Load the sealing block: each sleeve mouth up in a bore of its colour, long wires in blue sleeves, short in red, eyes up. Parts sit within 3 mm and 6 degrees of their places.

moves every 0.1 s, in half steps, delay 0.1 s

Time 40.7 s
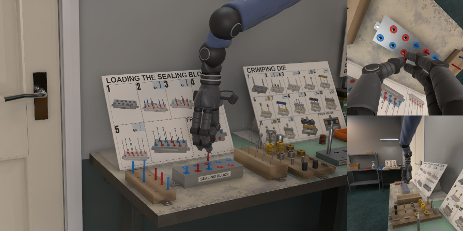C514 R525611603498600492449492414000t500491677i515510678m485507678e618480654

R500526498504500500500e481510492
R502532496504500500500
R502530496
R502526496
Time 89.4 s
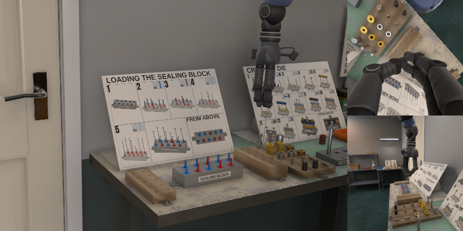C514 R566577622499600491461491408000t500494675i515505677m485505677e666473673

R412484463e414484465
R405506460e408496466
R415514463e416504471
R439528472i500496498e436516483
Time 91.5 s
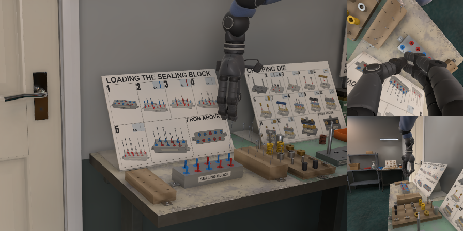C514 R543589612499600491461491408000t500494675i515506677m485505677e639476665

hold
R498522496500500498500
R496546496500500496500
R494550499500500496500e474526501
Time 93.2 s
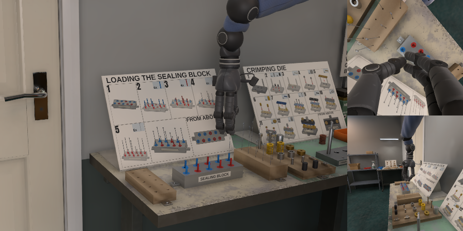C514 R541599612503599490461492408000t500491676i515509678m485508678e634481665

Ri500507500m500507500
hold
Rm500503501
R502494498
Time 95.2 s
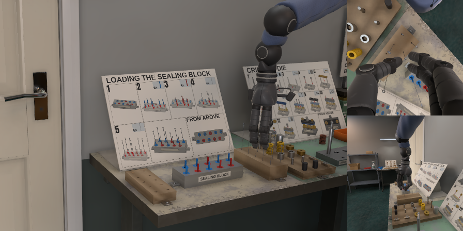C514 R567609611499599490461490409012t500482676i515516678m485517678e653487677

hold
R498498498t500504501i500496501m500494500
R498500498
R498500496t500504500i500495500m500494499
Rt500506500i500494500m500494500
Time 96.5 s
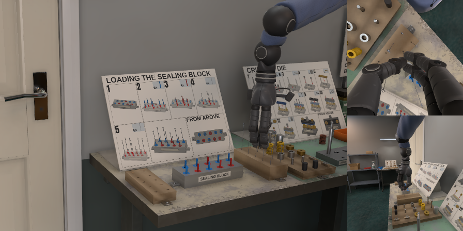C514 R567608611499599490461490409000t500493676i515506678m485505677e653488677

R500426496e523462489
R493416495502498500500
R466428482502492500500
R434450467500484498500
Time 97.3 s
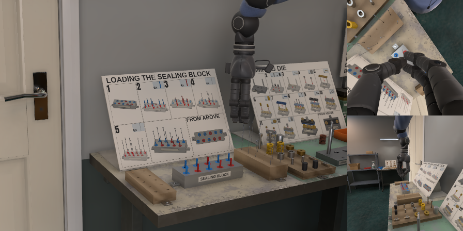C514 R545588601501600490477491403000t500493676i515506678m485505677e636473662

R436510469500486502500
R451518475500488502500
R472524485
R491524493
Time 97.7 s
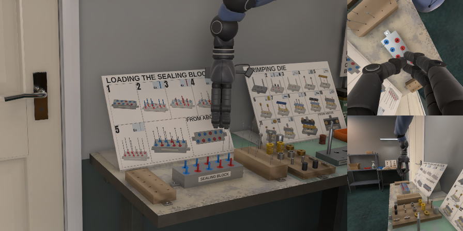C514 R534592596502600490486491401000t500493676i515506678m485505677e624475656

R502516498
R502506498
hold
hold
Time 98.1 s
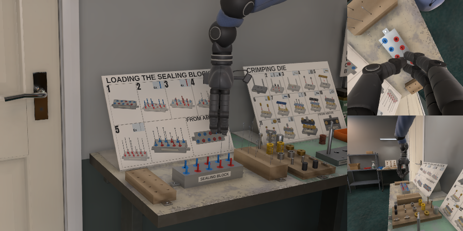C514 R534595596502600490486491401000t500493676i515506678m485505677e624477656

R502498498
hold
hold
hold
R499500494
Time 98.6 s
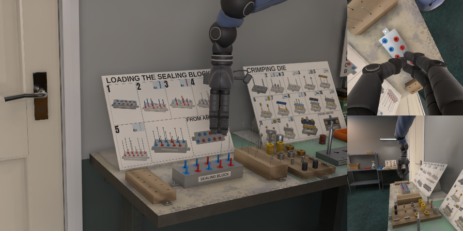C514 R534595596501600490486491401000t500493676i515506678m485505677e624477656

R501502494
R502504496
R502504496
R502506496
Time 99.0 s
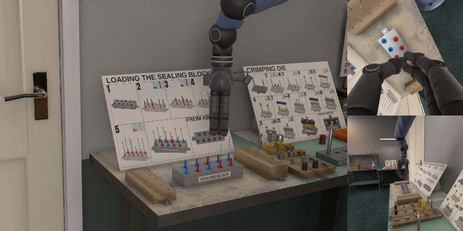C514 R534596596501600490486491401000t500493676i515506678m485505677e623478656

R502508498
hold
Ri500495497
hold
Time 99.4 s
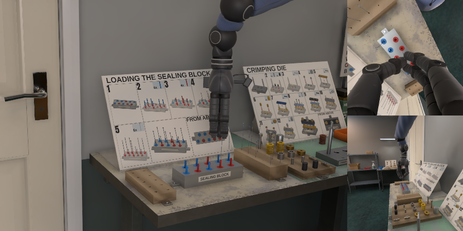C514 R534597596502600490486491401000t500493676i515506678m485505677e623478657

hold
R500522498498500500500i500495498e494514505
R500546500
R500550502498500500500
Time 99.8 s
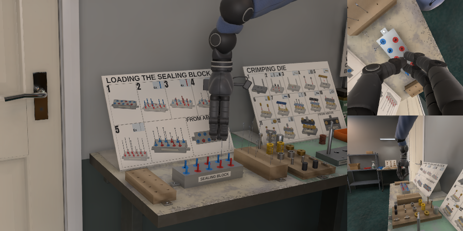C514 R534603596502599489486490402000t500493676i515506677m485505677e622481657

R500538500496500500500
R502520498
hold
hold
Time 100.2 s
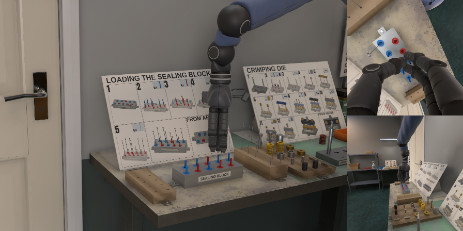C514 R534608596502599488486488402000t500493676i515506677m485505677e621485659

hold
Rt500504499i500496499m500497499
Rt500501500i500499500m500499500
Rt500499500i500501500m500501500
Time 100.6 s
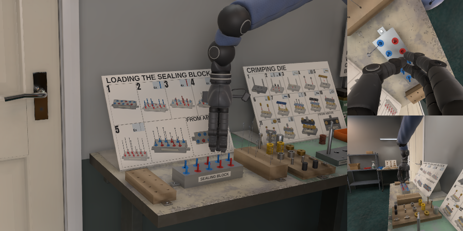C514 R534608596502599488486488402000t500492676i515506678m485505677e621485659

Rt500498500i500502500m500502500
Rt500497500i500503500m500503500
Rt500496500i500504500m500504500
Rt500491500i500508500m500509500
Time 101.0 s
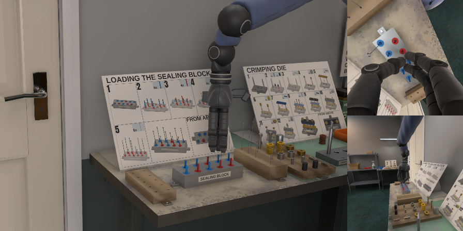C514 R534608596502599488486488402000t500490676i515508678m485507678e621485659

Rt500493500
Ri500505500m500506500
hold
R500494498
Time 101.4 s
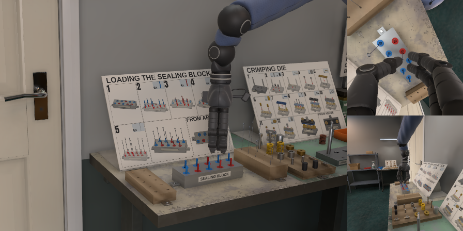C514 R534608596502599488486488402011t500482676i515516678m485516677e621485659

R502474498i500501500
R506450499
R527436509502502500500e537466506
R553438520502504500500e558466518
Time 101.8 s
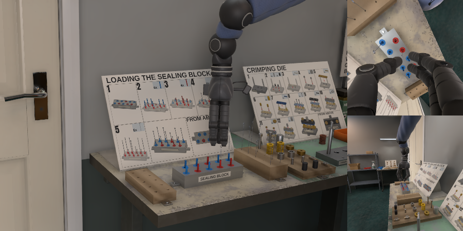C514 R535601597501599488486488402012t500482676i515517678m485516678e623482659

R574450530502506500500e578476532
R587466537502508498500e587488541
R593480540502508498500e587500543
R593488540502508498500e591506544
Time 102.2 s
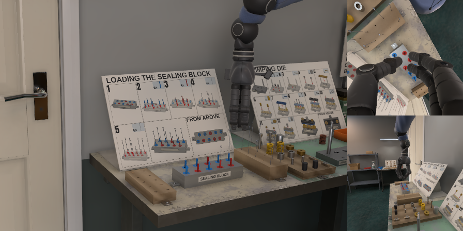C514 R554591605500599489480489403012t500482676i515517678m485516678e645476668

R591500538502508498500e587512541
R584510535502508498500e578518536
R567522527502506498500e558524530
R548528519500504498500e541526524
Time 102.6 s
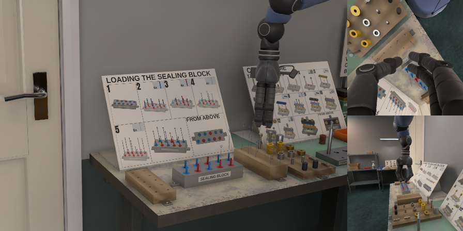C514 R570593613500599490475490404012t500482676i515517678m485516678e659478674

R525530509
R508526501
R502516498502500498500
hold
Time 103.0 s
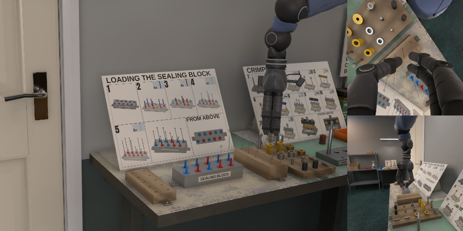C514 R575599615500599490474490404012t500482676i515517678m485516678e664483678

hold
hold
R502498498t500504500i500496500m500496500
R502502500
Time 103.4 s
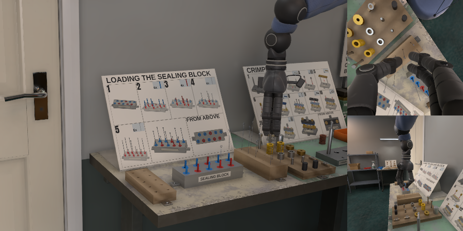C514 R575600615501599490474491404011t500483676i515516678m485515678e663483678

Rt500504500i500496500
R502498498t500504500i500496500m500496500
Rt500504500i500496500
Rt500504500i500496500m500496500
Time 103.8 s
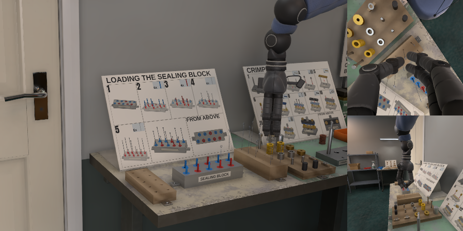C514 R575600615501599490474491404000t500488676i515511678m485511678e664483678

Rt500504500i500496500m500496500
Rt500502500i500499500m500499500
Rt500505498i500496499m500497499
R502494496t500507497i500494498m500495498
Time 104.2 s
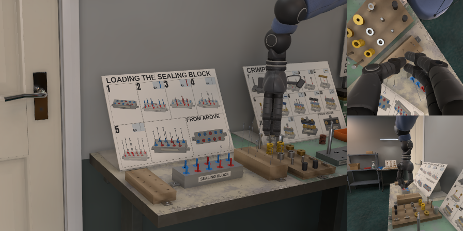C514 R575600615501599490474491404000t500491676i515508678m485508678e663483678

R502474496
R502452498i500495498
R500430498e523470491
R495418492m500496499e519462486
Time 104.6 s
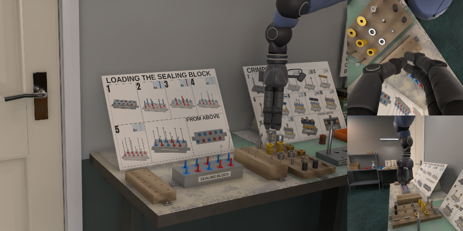C514 R576594615501599490474490404000t500494675i515507678m485506677e665481677

R471430473e483462476
R445450456i500495498e444468468
R422470450t500505498m500496498e424476464
R413482455e417484463
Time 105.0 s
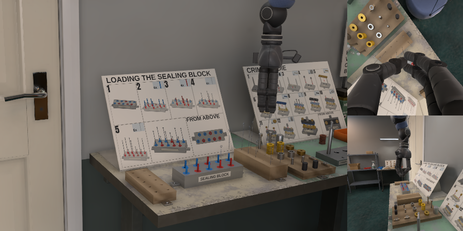C514 R567580609501599490474491404000t500494675i515507678m485506677e661472672

R410492470e420492465
R409496482e424500468
R411500496e433506473
R418506507e443510478
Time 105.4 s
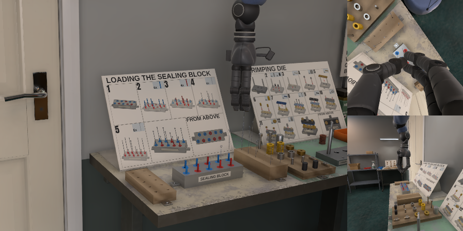C514 R547579604502599490474491404000t500493676i515506678m485506677e643469663

R435512513e454512483
R451518513e467516492
R475522509e480518500
R492522501
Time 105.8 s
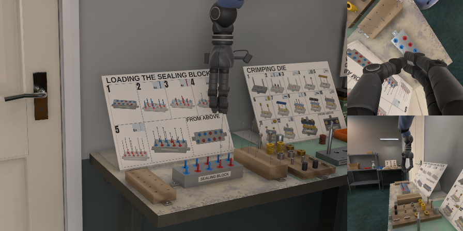C514 R533583607502599490474491404000t500493676i515506678m485506677e631472658

R500514498
R502508498
hold
hold
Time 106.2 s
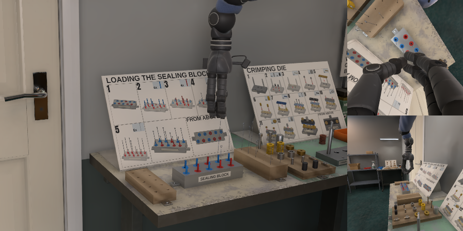C514 R533586607501599490474491404000t500493676i515506678m485506677e630473658

hold
R502498496
R504502498
R504504498
R502506498i500495498
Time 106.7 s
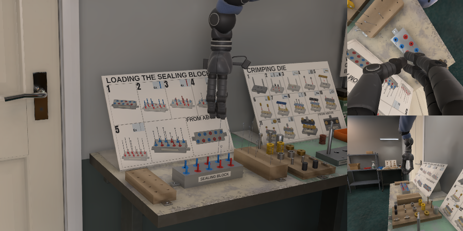C514 R534587607501600490474491404000t500493676i515506678m485506677e631474659

R500506498
R500506498
R502502496
hold
